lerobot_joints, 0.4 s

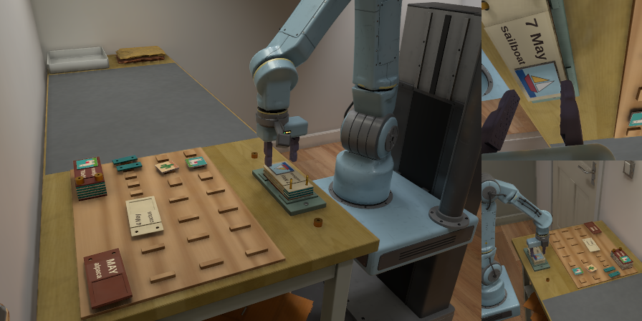R joints -26 1 -19 137 -12 49 83, 351 37 844, 1 1 -100, 100 0 1, 50. Torso joints 334. Camera 714 749 1247, -34 -83 -45, -92 38 -1
{"j1.pos": -25.5, "j2.pos": 1.2, "j3.pos": -18.8, "j4.pos": 136.6, "j5.pos": -11.5, "j6.pos": 48.7, "j7.pos": 83.0, "grip.pos": 70, "t1.pos": 333.8}

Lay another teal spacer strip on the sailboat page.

{"j1.pos": -19.1, "j2.pos": 8.8, "j3.pos": -22.2, "j4.pos": 124.0, "j5.pos": -10.4, "j6.pos": 55.7, "j7.pos": 68.8, "grip.pos": 89, "t1.pos": 333.8}
